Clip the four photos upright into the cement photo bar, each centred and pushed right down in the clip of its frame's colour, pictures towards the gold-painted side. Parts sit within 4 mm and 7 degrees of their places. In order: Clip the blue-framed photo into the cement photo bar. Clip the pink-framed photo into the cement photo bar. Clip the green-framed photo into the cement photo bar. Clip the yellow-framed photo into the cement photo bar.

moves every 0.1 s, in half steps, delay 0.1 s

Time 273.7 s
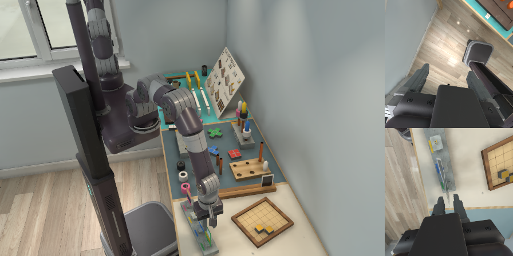C538 R504758435501600499596499527024e483641468 L370716685500600499554499416094e382611638

R568482581501550502500 L501500502
R573492585501552502500
R571498586501552502500
R570500584502552499500
R570500584502552499500
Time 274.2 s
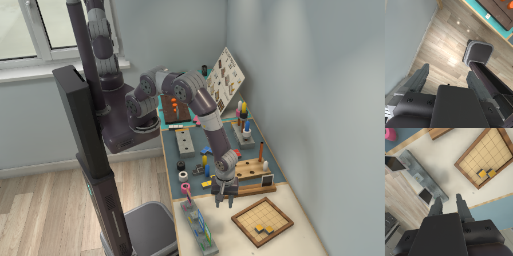C538 R522754455499600499599500484036e495638481 L370716685500600499554499416094e382611638

R570498584502550499500
R570498584500550500500
R573500585500552500500
R571500586502552499500
R570500584502550499500
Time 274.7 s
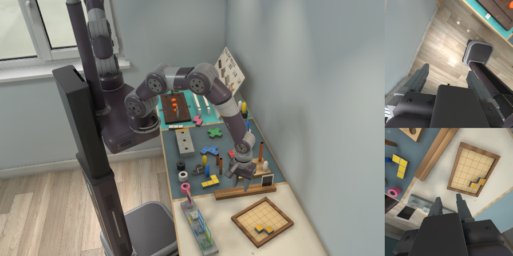C538 R541754477500600499581500441036e505641496 L370716685500600499554499416094e382611638

R569500583502550499500
R572500583502552499500
R572500583502552499500
R571502586500552500500
R568510581500548500500
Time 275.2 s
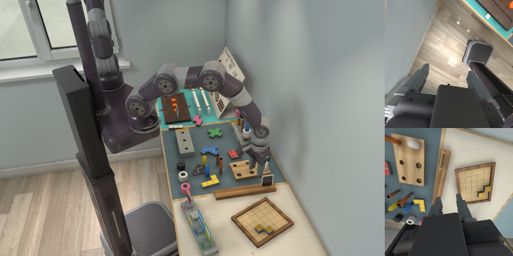C538 R559754498500600500547500412036e513648509 L370716685500600499554499416094e382611638

R563520575502546499500
R548534558502538499500
R530544538501526497500
R515540519501514497500
R506528506
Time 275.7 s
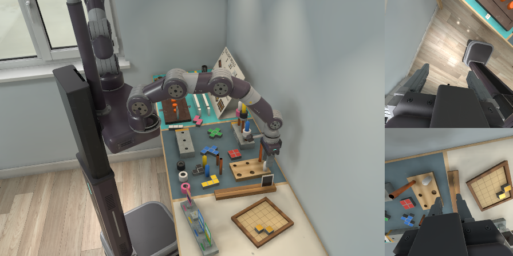C538 R572761513500600500516500401036e519661517 L370716685500600499554499416094e382611638

R501516502
hold
hold
hold
hold
hold
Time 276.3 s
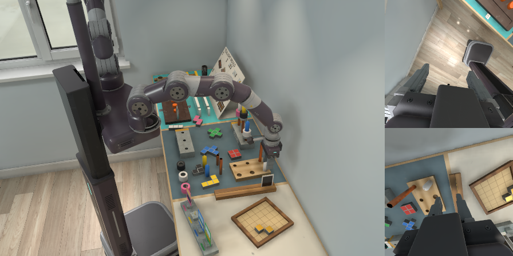C538 R573764514500600500515500401036e520663517 L370716685500600499554499416094e382611638

R498498497
hold
R496498497
hold
hold
R500508484
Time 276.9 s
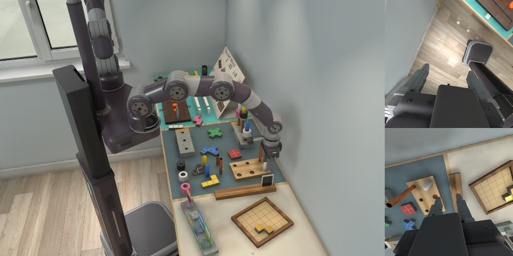C538 R573764514500600500515500401036e519663517 L370716685500600499554499416094e382611638

R503522469
R505542463
R503558469500500500495
R500562479
R498554492500500500495
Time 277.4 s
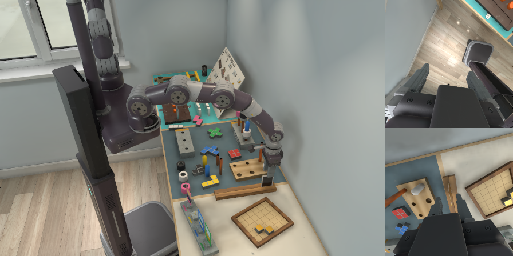C538 R574774507500600500515500401031e521674513 L370716685500600499554499416094e382611638

R497536499
R498522501499500498495
R499510498
R499502498499500498495
hold
